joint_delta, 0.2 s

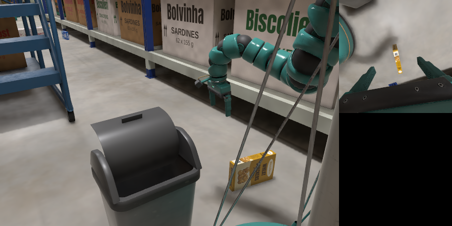R joints -15 6 33 26 63 -39 -54, 569 -243 468, 1 -13 -99, 99 -16 3, 110. Torso joints 361. Camera -258 495 955, 78 -46 -42, -52 -85 -4

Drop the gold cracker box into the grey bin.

R486489488489389501445500
